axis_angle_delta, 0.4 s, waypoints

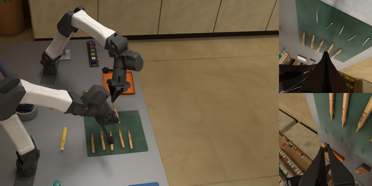R 398 -124 100, 52 57 -64, -69 -17 -71, 10. L 377 -10 108, -8 -54 -84, 94 23 -23, 1. Camera 363 -1108 1133, 8 74 -66, 100 -4 8

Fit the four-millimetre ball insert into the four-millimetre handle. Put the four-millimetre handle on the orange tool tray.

right position: -0.1 0.1 0.0; rotation: 0.51 0.34 0.79 0.3; gripper: 0.0
left position: 0.1 -0.1 -0.2; rotation: -0.89 -0.17 -0.42 0.5; gripper: 0.0
